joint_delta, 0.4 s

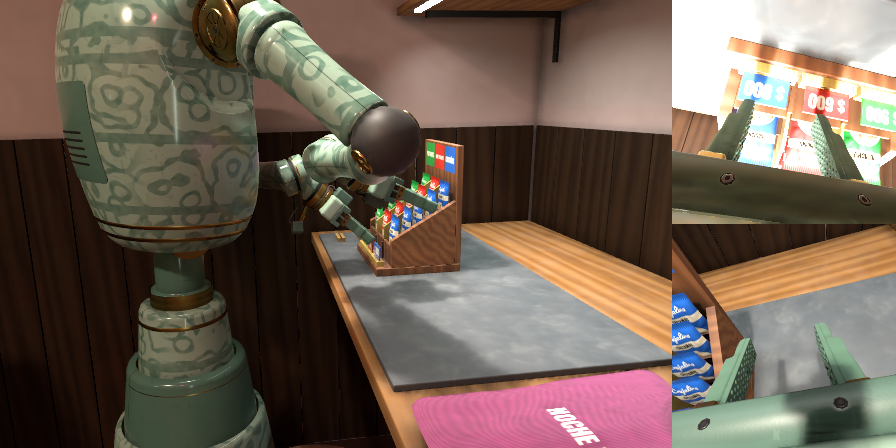R joints 17 60 -64 137 14 -121 141, 367 -329 987, 77 -45 -44, -51 -86 -1, 57. L joints 34 1 -83 93 12 -80 -96, 375 -148 891, 64 -38 -67, 51 86 0, 55. Torso joints 421. Base. Camera -403 -1008 1179, 61 76 -22, 77 -63 -2

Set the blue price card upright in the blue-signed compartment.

R500501500500500501500500 L519622543652573463469500 B500500500
